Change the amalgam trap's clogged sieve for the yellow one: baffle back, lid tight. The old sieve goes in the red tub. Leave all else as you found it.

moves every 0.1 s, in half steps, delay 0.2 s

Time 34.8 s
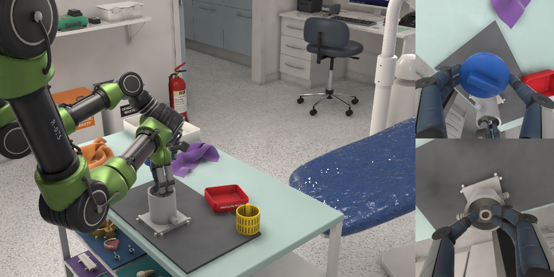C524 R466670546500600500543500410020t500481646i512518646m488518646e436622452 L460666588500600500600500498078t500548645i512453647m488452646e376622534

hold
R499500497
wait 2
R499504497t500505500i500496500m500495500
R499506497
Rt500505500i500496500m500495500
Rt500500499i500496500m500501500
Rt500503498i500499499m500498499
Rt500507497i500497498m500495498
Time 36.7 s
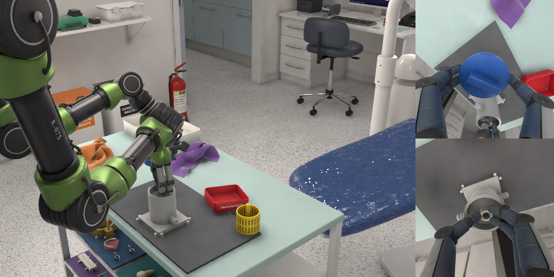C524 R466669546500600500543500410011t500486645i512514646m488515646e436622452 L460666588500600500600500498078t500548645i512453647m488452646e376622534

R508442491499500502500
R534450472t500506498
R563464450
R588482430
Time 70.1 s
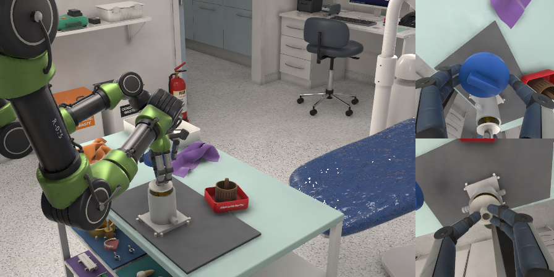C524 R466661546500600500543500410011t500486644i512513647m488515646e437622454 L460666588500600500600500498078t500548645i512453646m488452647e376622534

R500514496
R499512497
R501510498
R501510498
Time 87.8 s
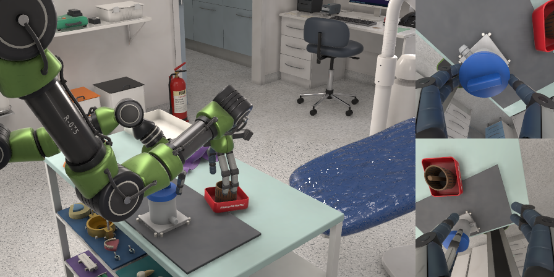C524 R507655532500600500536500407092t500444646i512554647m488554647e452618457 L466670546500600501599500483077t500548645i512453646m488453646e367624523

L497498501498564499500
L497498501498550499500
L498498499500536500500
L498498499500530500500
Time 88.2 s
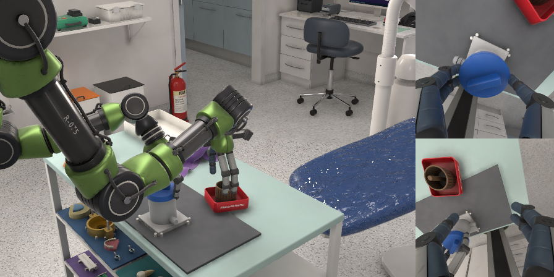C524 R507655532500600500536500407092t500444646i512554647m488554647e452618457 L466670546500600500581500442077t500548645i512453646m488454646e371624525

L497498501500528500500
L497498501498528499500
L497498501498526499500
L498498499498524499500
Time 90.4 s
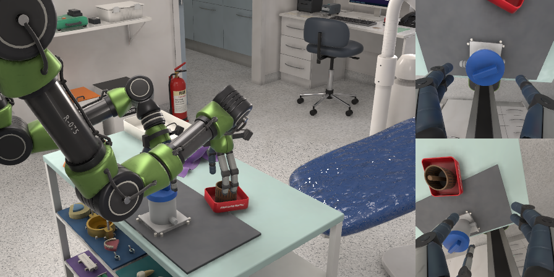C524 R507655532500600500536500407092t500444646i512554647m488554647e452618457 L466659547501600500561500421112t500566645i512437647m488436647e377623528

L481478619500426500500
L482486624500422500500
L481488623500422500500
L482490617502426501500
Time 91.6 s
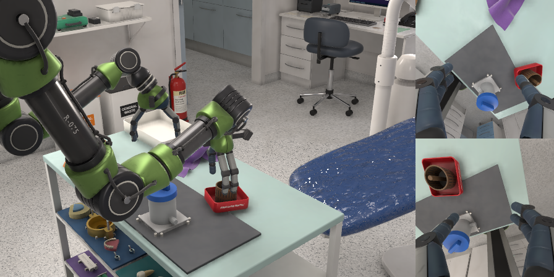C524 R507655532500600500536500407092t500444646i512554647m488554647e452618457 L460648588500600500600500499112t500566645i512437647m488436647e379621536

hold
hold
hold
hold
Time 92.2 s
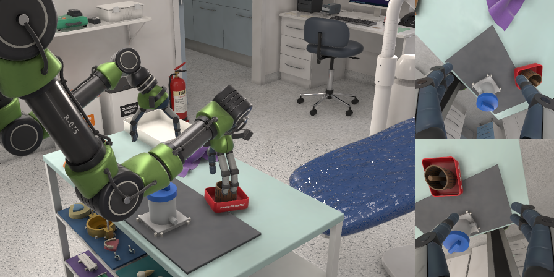C524 R507655532500600500536500407092t500444646i512554647m488554647e452618457 L460648588500600500600500499112t500566645i512437647m488436647e379621536

done
